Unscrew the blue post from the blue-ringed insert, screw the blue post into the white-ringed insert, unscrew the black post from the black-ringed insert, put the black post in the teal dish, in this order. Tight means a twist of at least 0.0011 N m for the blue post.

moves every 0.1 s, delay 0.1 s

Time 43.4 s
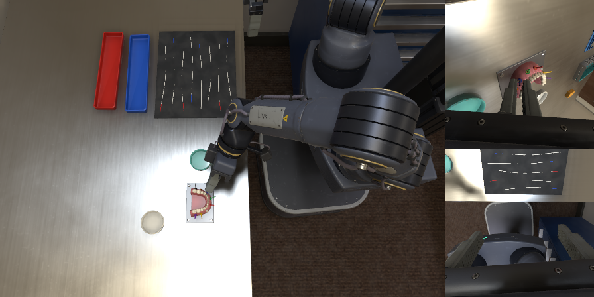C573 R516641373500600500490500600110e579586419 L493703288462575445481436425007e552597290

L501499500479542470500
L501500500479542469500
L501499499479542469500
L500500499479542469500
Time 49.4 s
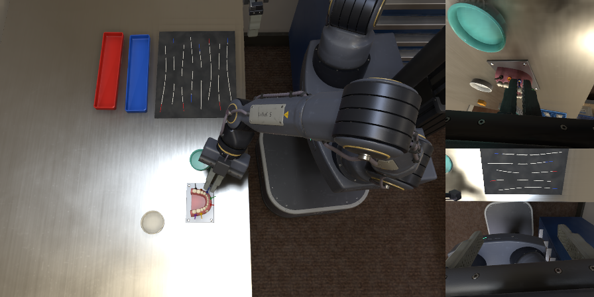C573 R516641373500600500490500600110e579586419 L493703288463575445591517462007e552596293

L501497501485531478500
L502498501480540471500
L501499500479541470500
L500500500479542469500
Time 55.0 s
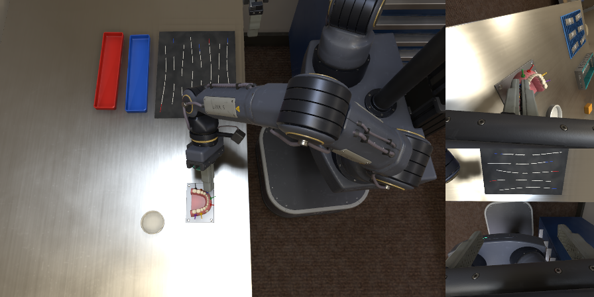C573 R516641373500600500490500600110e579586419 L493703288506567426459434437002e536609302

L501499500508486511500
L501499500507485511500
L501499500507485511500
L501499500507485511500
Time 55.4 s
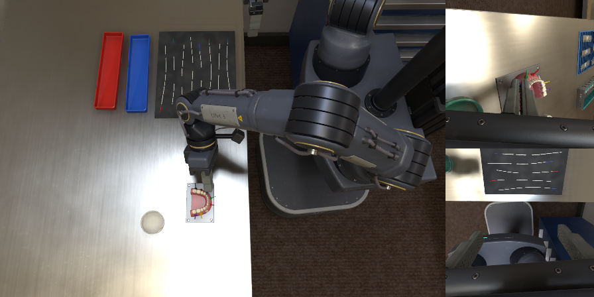C573 R516641373500600500490500600110e579586419 L493703288510576436485437424002e538607298

L501499501507485511500
L501499501507485511500
L501499501507486511500
L501499500507486511500
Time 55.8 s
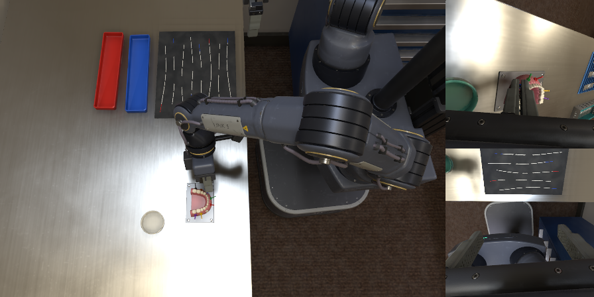C573 R516641373500600500490500600110e579586419 L493703288510584447513446417002e541604294

L501499500508485510500
L500499500508485511500
L500499501507486511500e509494488
L501499501507486511500
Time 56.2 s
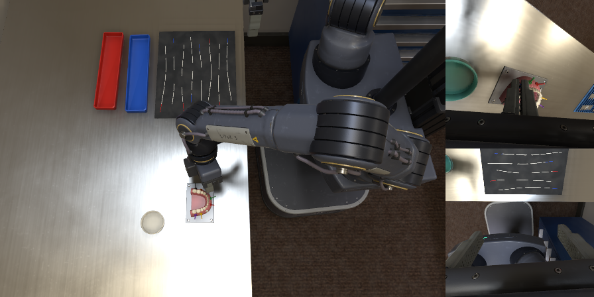C573 R516641373500600500490500600110e579586419 L493703288506591458539459417001e545601290

L501499500508485510500
L501499500508485511500
L501500500507486511500
L501499500507486511500
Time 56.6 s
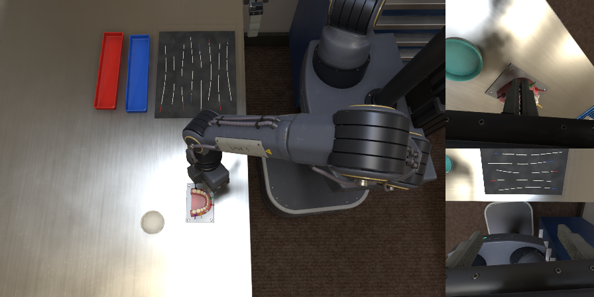C573 R516641373500600500490500600110e579586419 L493703288499595469561476425002e550599285

L500499500508485511500
L501499500508485511500
L501499500507485510500
L501499501507486510500
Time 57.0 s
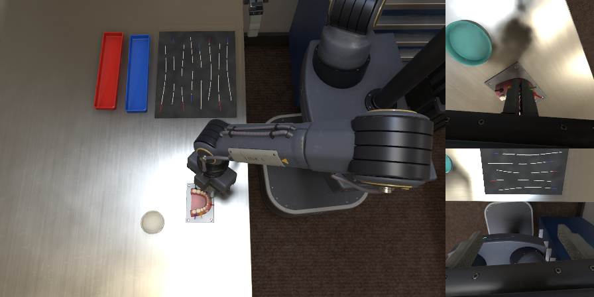C573 R516641373500600500490500600110e579586419 L493703288489597479579495439001e555596283

L500499501507486511500
L501499500508485511500
L501499500508485511500
L501499500507485511500
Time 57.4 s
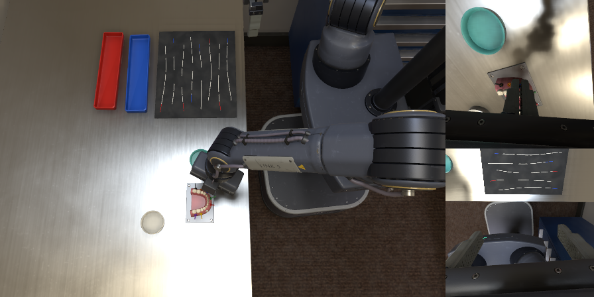C573 R516641373500600500490500600110e579586419 L492703289478596486590515458002e560593281

L501499501507486511500
L500499501507486511500
L500499500508485511500
L501499500508485511500
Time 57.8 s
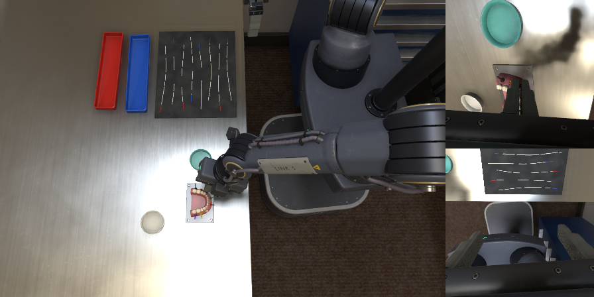C573 R516641373500600500490500600110e579586419 L492703289465593490592533481002e565591282

L501499500507485511500
L501499500506488509500
L501499500503494505500
hold
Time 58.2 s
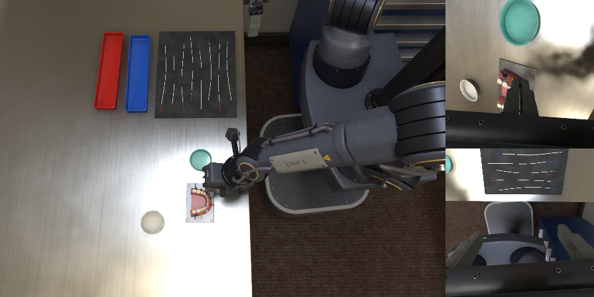C573 R516641373500600500490500600110e579586419 L492703289454588491588547502002e567589288

hold
L501499501
L501498501
hold
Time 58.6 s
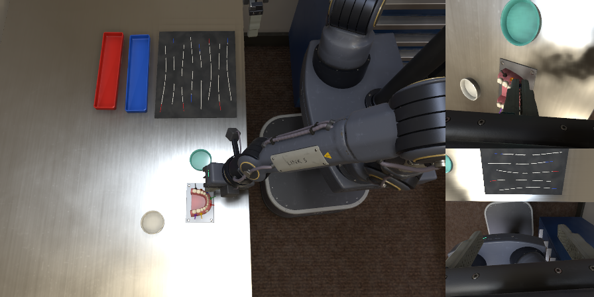C573 R516641373500600500490500600110e579586419 L492703289453588491588547503002e567589289

hold
hold
L504495503
L506490505501500500500
L508486505506501500500
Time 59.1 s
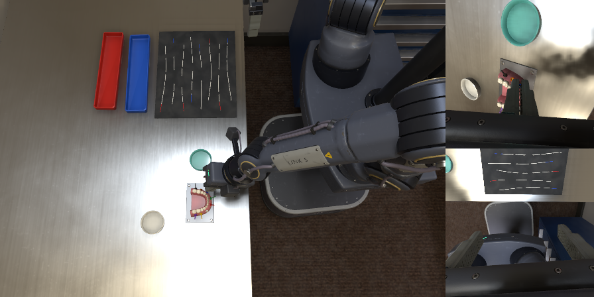C573 R516641373500600500490500600110e579586419 L493702289453588491588547503002e568589289

L508486501511503500500
L507487496514504500500
L506490494514505500500
L504492491515505501500
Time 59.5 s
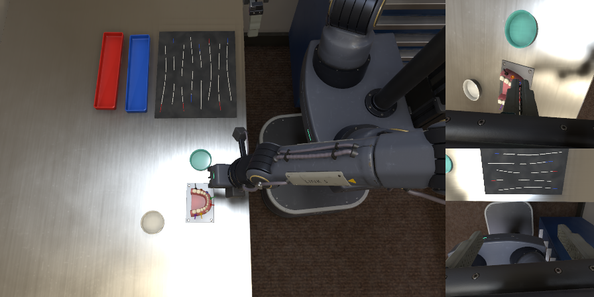C573 R516641373500600500490500600110e579586419 L496696290453588504588546506002e577589275

L503493489515505501500e511507474
L502494486515505501500e508508478
L502496484516505501500
L501498481518506501500
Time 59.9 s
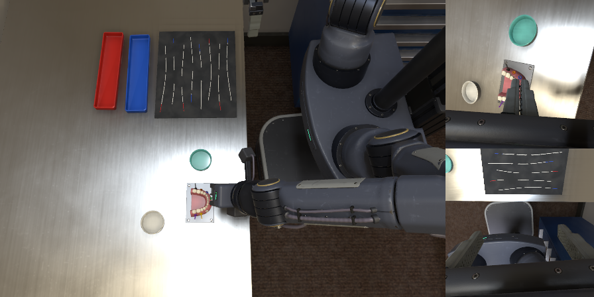C573 R516641373500600500490500600110e579586419 L497694285454585527589545510002e582592263

L500499479519506501500
L500501479518506501500
L500502480518506501500
L499504481518505501500
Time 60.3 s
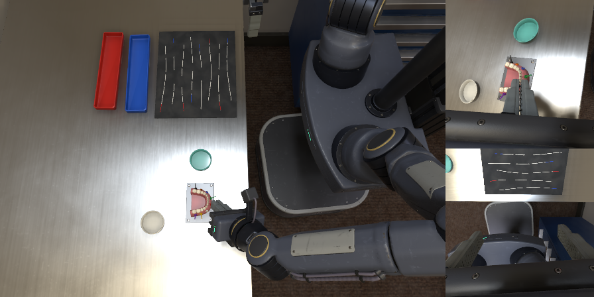C573 R516641373500600500490500600110e579586419 L497693276456573552589543514002e581598253

L499506482518505501500
L498508484517505501500
L498510487517506501500
L498511491518506500500
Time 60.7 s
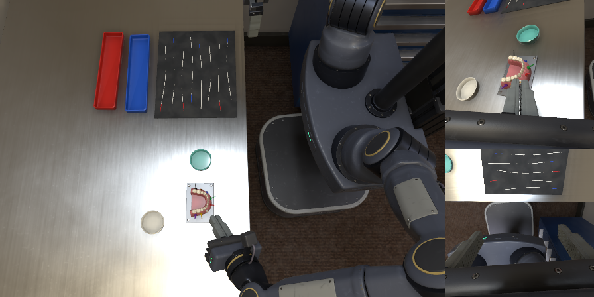C573 R516641373500600500490500600110e579586419 L496696268460556573590540518002e575610241

L499511496517505500500
L499510499514504501500
L500505501508502501500
hold
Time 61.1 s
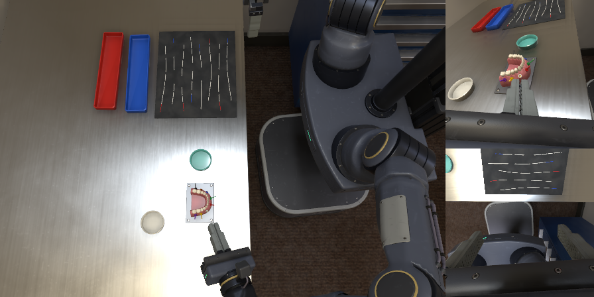C573 R516641373500600500490500600110e579586419 L495701266466536587591536520002e569625231

L501499501
hold
L500499503
L498499509
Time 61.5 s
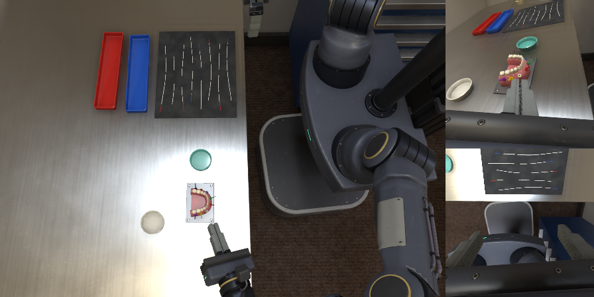C573 R516641373500600500490500600110e579586419 L495701266467534588591535521002e568626230

L497499514
L498500515
L498500512
L498501509
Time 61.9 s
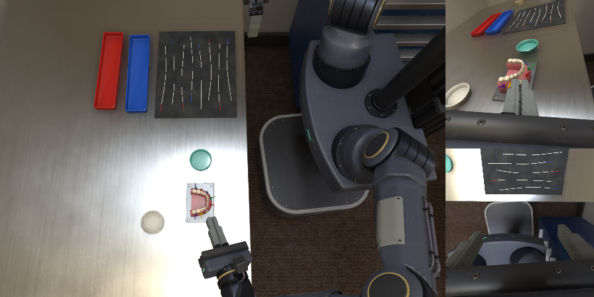C573 R516641373500600500490500600110e579586419 L494701270467534588591535521002e567626231

L499502506
hold
L500500502
hold
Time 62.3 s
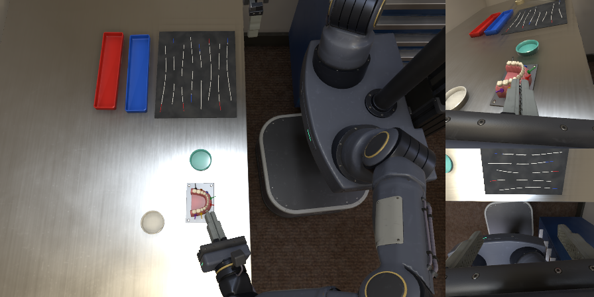C573 R516641373500600500490500600110e579586419 L493702273467534588591535521002e566626231

hold
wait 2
L501498501
hold
hold
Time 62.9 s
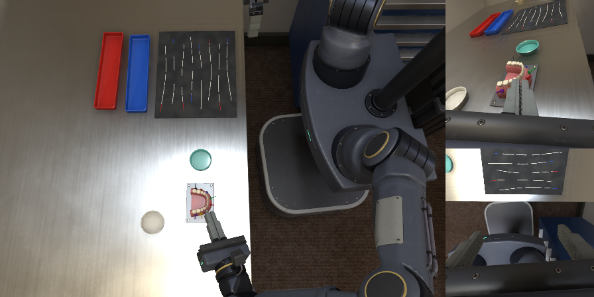C573 R516641373500600500490500600110e579586419 L493702273467534588591535521001e566626231

hold
L501500501
L501501501
L500501501
hold
L500500502
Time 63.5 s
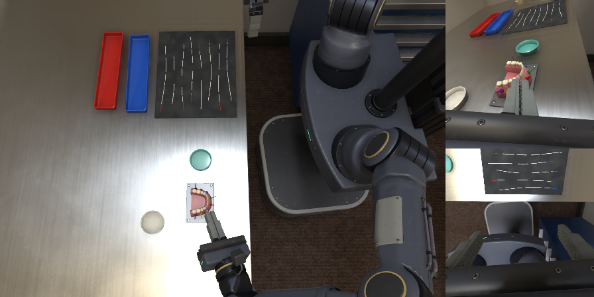C573 R516641373500600500490500600110e579586419 L493703273467534588591535521002e566626231

hold
hold
L501499502499501500500
L501500502496506504500
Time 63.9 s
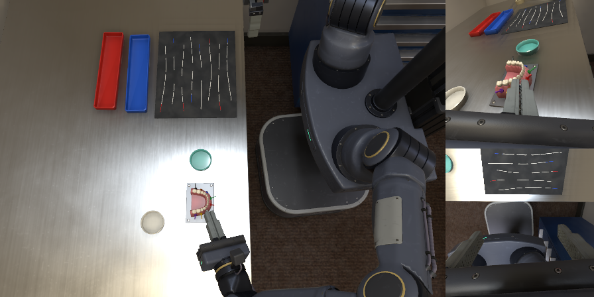C573 R516641373500600500490500600110e579586419 L492703273467534588591535521002e566627231

L501500502494511509500
L501500502493514511500
L501500502492514512500
L501499502492514512500
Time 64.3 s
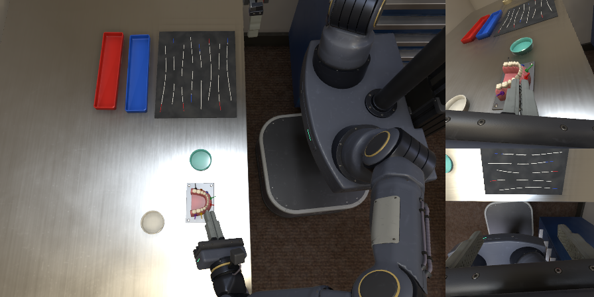C573 R516641373500600500490500600110e579586419 L493703273475538589589546506002e564627232

L500500502492514512500
L500500502492514512500
L501500502492514511500
L501500502492514511500
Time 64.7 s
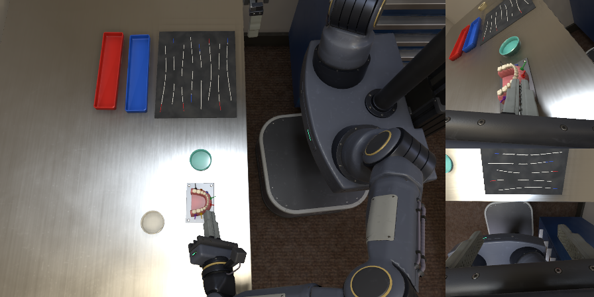C573 R516641373500600500490500600110e579586419 L493703273486545588578559482002e561628233

L501500502492514511500
L501500502492514512500
L500500502492514512500
L500499502492514512500
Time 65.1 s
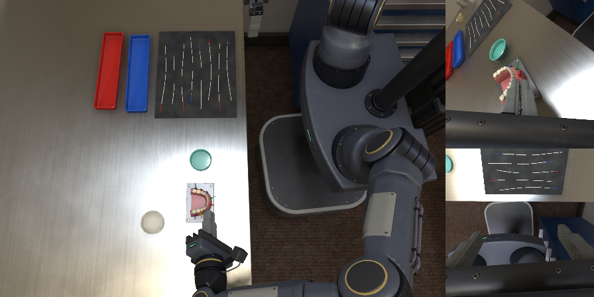C573 R516641373500600500490500600110e579586419 L493703273496554584561568459002e559627235

L500499502492514511500
L500500502492514512500
L500500502492514512500
L500500502492514512500
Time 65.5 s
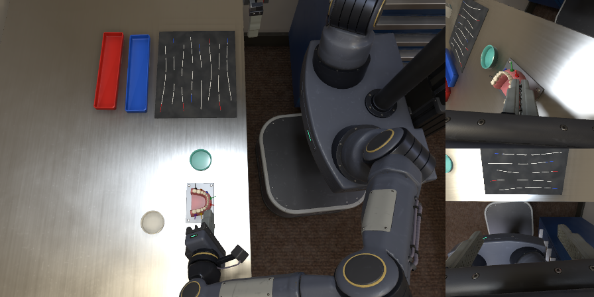C573 R516641373500600500490500600110e579586419 L493703273504564577539570440002e557625237

L500500502493514512500
L500500502493513512500
L500500502492513512500
L500500502492514512500
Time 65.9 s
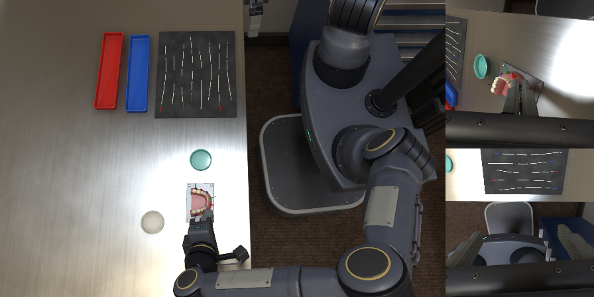C573 R516641373500600500490500600110e579586419 L493703273507573568513567427002e557622239

L500500502492514511500
L500500502492514511500
L500500502492514512500
L500500502493514512500
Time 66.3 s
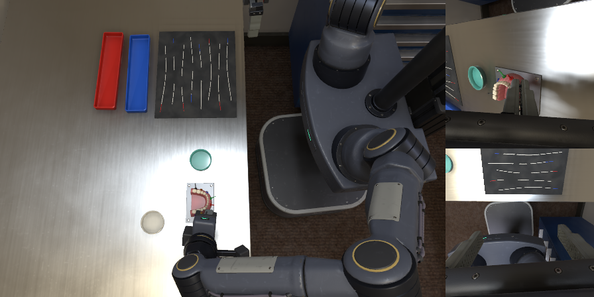C573 R516641373500600500490500600110e579586419 L493703273508582557487557419002e558618242

L500500502493514512500
L500500502492514512500
L500500502492514512500
L500500502492514511500
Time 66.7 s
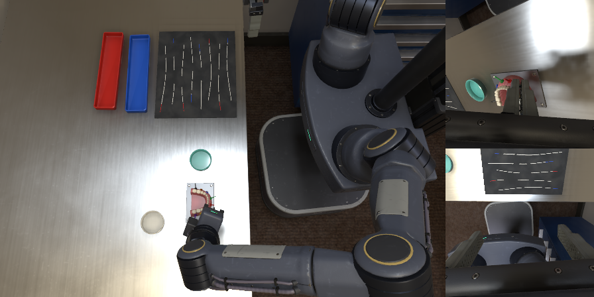C573 R516641373500600500490500600110e579586419 L493703273503589546461543419002e560615244

L500500502493514511500
L500500502493514512500
L500500503493514512500
L500500503492514512500
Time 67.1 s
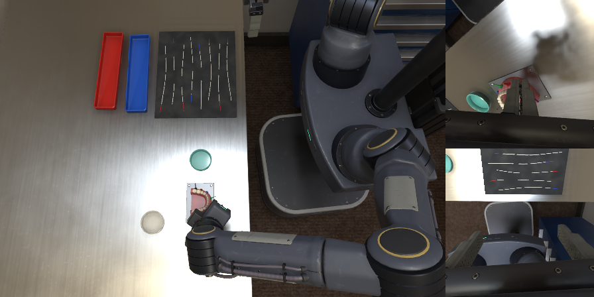C573 R516641373500600500490500600110e579586419 L493703273497594535439526425002e563611245

L500500502492515512500
L500500502493515512500
L500500503493514511500
L500500503492514511500
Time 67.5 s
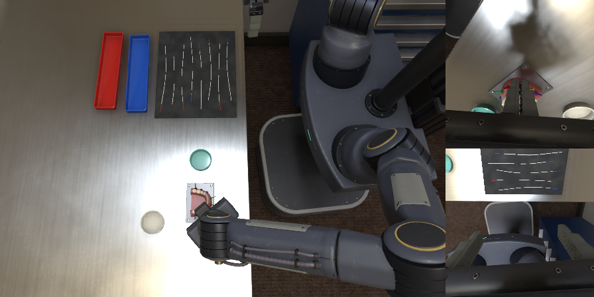C573 R516641373500600500490500600110e579586419 L493704273487596526422506438002e567607247

L500500503492514512500
L500501503493514512500
L500500503493515512500
L501500503493515511500
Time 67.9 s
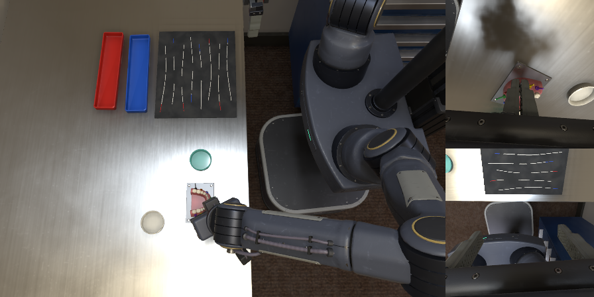C573 R516641373500600500490500600110e579586419 L492704273475595518411485456002e571604249

L500500503493514511500
L500500503493514511500
L500500503493514512500
L501500503493514512500
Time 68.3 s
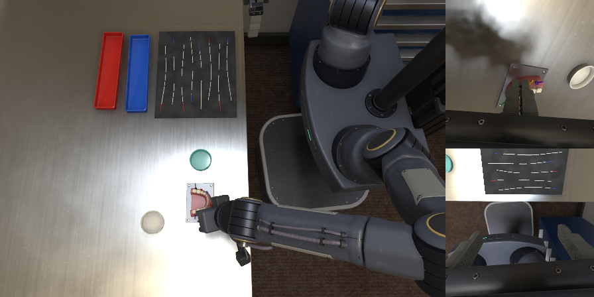C573 R516641373500600500490500600110e579586419 L492703273463592513408467478002e574602250

L501500503492515511500
L500501503492515511500
L500501503493513511500
L501501503496508507500
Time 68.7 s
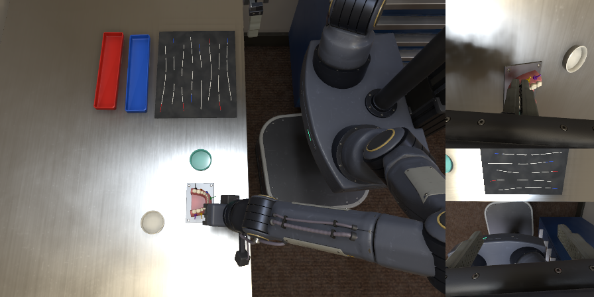C573 R516641373500600500490500600110e579586419 L492703273451586512413450502002e577600250

L501501503499504502500
hold
hold
L501501503500501501500
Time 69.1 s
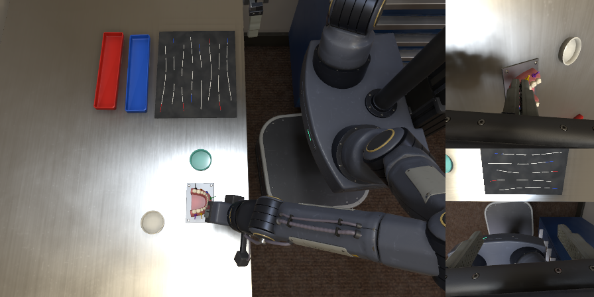C573 R516641373500600500490500600110e579586419 L492703273446583512417445511001e578600251

L501500503497506504500
L501500503495510508500
L501500503496508506500
hold
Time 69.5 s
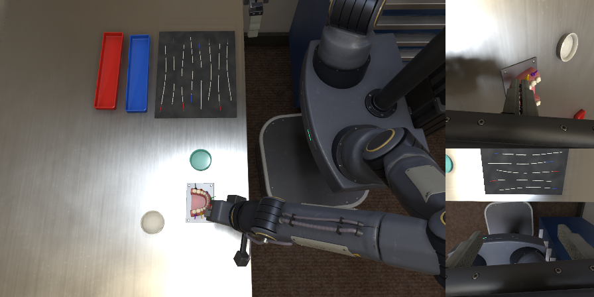C573 R516641373500600500490500600110e579586419 L492703273442581513422441519002e579600251

hold
L502498501
hold
L502498500
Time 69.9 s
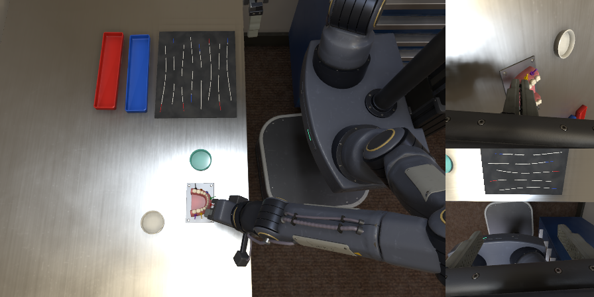C573 R515641373500600500490500600110e579586419 L492703273441580513423440522002e579599251

hold
L502498501
hold
hold
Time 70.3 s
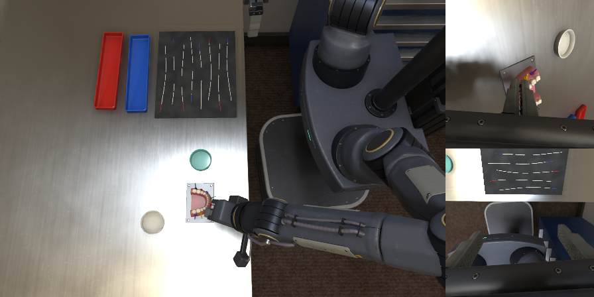C573 R516641373500600500490500600110e579586419 L492703273441580514423440522002e579600251

L501499501
hold
hold
L501499500
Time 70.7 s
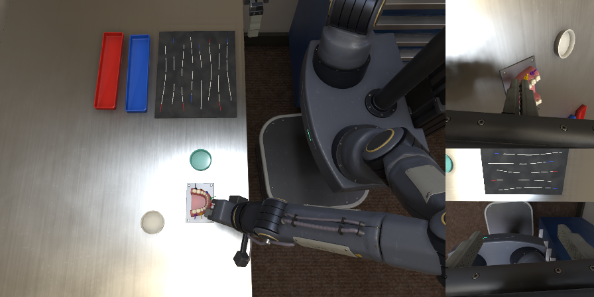C573 R516641373500600500490500600110e579586419 L492703273441580514423440522002e579600251

L501499500500500500510
L501499500500500500507
hold
hold
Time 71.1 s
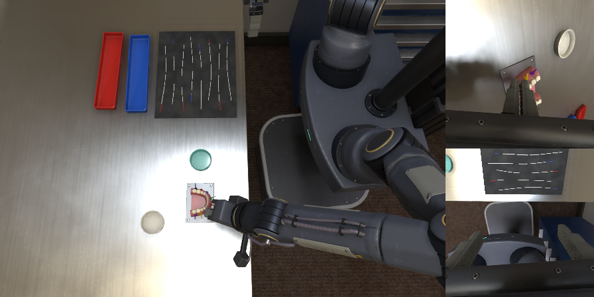C573 R516641373500600500490500600110e579586419 L492703273441580514423440522008e579600251

hold
L501501501502502499500
L502500501506505498500
L502499500508506498500
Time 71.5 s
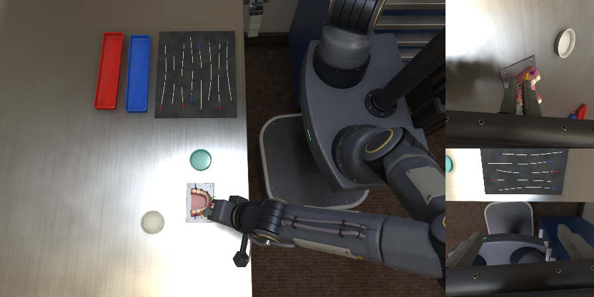C573 R516641373500600500490500600110e579586419 L492704273442580515423440522007e580601248

L501498500509507498500e515533464
L500499502511509498500
L500499501513510497500
L500499500513510497500
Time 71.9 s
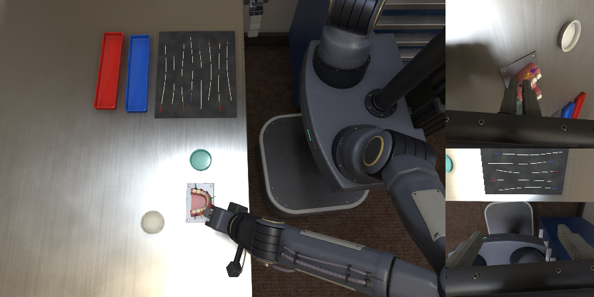C573 R516641373500600500490500600110e579586419 L492703273448579532423440522007e586616232

L501499501513510497500
L501499502513510496500
L501500501516495489500
L500500501520475478500
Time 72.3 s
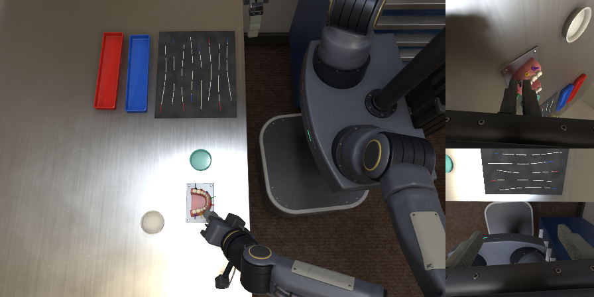C573 R516641373500600500490500600110e579586419 L493703273458573554423440522007e588635221

L501499502521464470500
L501499502522461468500
L501499501522460468500
L500499500522461469500
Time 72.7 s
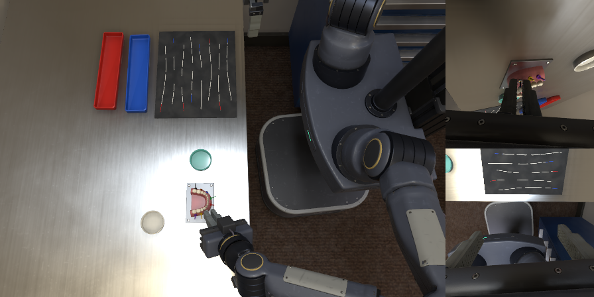C573 R516641373500600500490500600110e579586419 L493703273460571558409476467007e586629224

L501499500522460468500
L501499500522460468500
L501499501522461468500
L501499501522461468500
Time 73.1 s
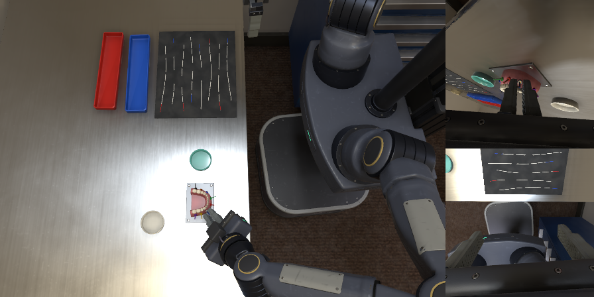C573 R516641373500600500490500600110e579586419 L492703273459571557445532422007e582621229

L500499501522461468500
L501499501522461469500
L501499500522461469500
L501499500522460468500
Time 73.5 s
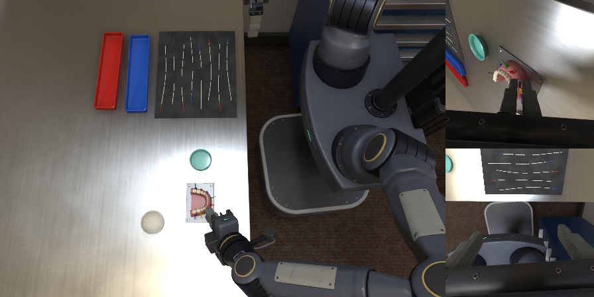C573 R516641373500600500490500600110e579586419 L492703273460571558517568428007e578614235

L500499501522461469500
L501499501523460468500
L501499501523460468500
L501499501522460468500
